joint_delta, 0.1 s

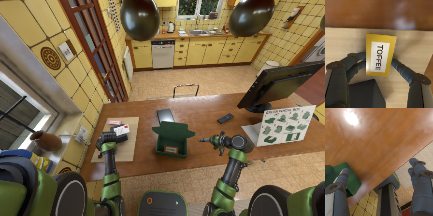R joints 27 -6 126 46 -103 108, 433 -300 125, 17 0 -99, -49 -87 -9, 126, tips 0 -75 145, 12 74 146, -12 74 147. L joints 22 -7 112 -37 -90 -114, 390 413 28, 0 0 -100, -4 100 0, 54, tips 0 36 145, 12 -36 147, -12 -36 147. Torso joints 665. Base. Camera 112 5 840, 68 4 -74, 6 -100 0

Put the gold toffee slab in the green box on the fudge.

Rt500500500i500500500m500501500 L498506527498469485485t500494499i500504499m500505500 B500500500
